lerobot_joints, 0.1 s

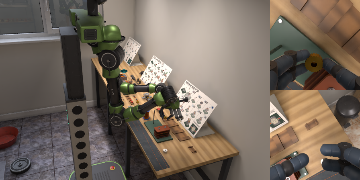R joints 31 -1 131 48 -104 99, 475 -334 285, 41 -13 -91, -41 -91 -6, 16, tips 0 -17 129, 12 16 131, -12 16 131. L joints -34 15 85 11 -65 158, 517 -85 109, -1 5 -100, 59 -81 -5, 18, tips 0 19 145, 12 -17 147, -12 -17 146. Torso joints 699. Base. Camera -198 -1322 1074, 31 83 -47, 94 -34 3
{"right_j1.pos": 30.8, "right_j2.pos": -0.9, "right_j3.pos": 131.2, "right_j4.pos": 47.8, "right_j5.pos": -103.6, "right_j6.pos": 98.6, "right_grip.pos": 12, "right_thumb_x.pos": 0.0, "right_thumb_y.pos": -16.8, "right_thumb_z.pos": 129.4, "right_index_x.pos": 11.5, "right_index_y.pos": 15.7, "right_index_z.pos": 130.6, "right_middle_x.pos": -11.5, "right_middle_y.pos": 16.0, "right_middle_z.pos": 130.7, "left_j1.pos": -34.5, "left_j2.pos": 15.4, "left_j3.pos": 85.0, "left_j4.pos": 11.5, "left_j5.pos": -65.2, "left_j6.pos": 158.2, "left_grip.pos": 15, "left_thumb_x.pos": 0.0, "left_thumb_y.pos": 18.7, "left_thumb_z.pos": 145.1, "left_index_x.pos": 11.5, "left_index_y.pos": -16.6, "left_index_z.pos": 146.6, "left_middle_x.pos": -11.5, "left_middle_y.pos": -17.1, "left_middle_z.pos": 146.2, "t1.pos": 699.1, "forward.pos": 0.0, "left.pos": 0.0, "turn_left.pos": 0.0}

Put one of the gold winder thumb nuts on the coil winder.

{"right_j1.pos": 30.8, "right_j2.pos": -0.9, "right_j3.pos": 131.1, "right_j4.pos": 47.9, "right_j5.pos": -103.6, "right_j6.pos": 98.6, "right_grip.pos": 12, "right_thumb_x.pos": 0.0, "right_thumb_y.pos": -16.1, "right_thumb_z.pos": 129.3, "right_index_x.pos": 11.5, "right_index_y.pos": 15.8, "right_index_z.pos": 130.5, "right_middle_x.pos": -11.5, "right_middle_y.pos": 16.1, "right_middle_z.pos": 130.6, "left_j1.pos": -40.9, "left_j2.pos": 16.8, "left_j3.pos": 84.0, "left_j4.pos": 10.0, "left_j5.pos": -63.0, "left_j6.pos": 163.0, "left_grip.pos": 3, "left_thumb_x.pos": 0.0, "left_thumb_y.pos": 11.1, "left_thumb_z.pos": 142.7, "left_index_x.pos": 11.5, "left_index_y.pos": -10.3, "left_index_z.pos": 144.5, "left_middle_x.pos": -11.5, "left_middle_y.pos": -11.1, "left_middle_z.pos": 144.2, "t1.pos": 699.1, "forward.pos": 0.0, "left.pos": 0.0, "turn_left.pos": 0.0}
